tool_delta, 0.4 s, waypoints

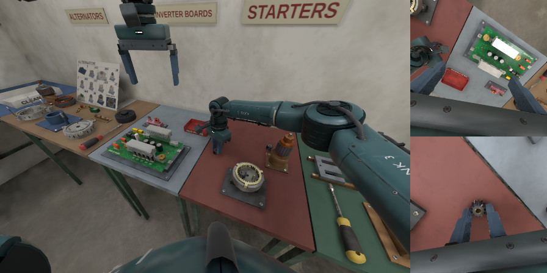R 52 436 443, 0 100 0, -58 0 82, 26. L -141 120 396, 0 100 0, -100 0 8, 110. Base. Camera 463, 0 63 77, 100 0 0

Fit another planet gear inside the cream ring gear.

R502484471500500502496
